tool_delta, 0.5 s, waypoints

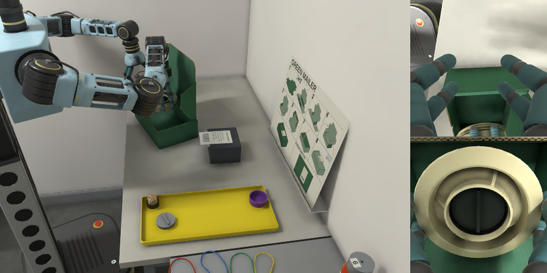R -183 708 1231, 0 100 -1, -49 1 87, 112, tips 19 -73 127, 19 72 128, -19 72 127, -19 -72 127. L -286 710 1396, 12 99 -6, 88 -7 47, 47, tips 18 31 131, 19 -32 131, -19 -32 131, -19 31 131. Base. Camera 1615, -1 59 81, 100 1 0

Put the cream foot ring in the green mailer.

R483524553500499501500t499514505i500479507m500477507r500524507 L500500500500500500500t500500500i500500500m500500500r500501500 B500500500
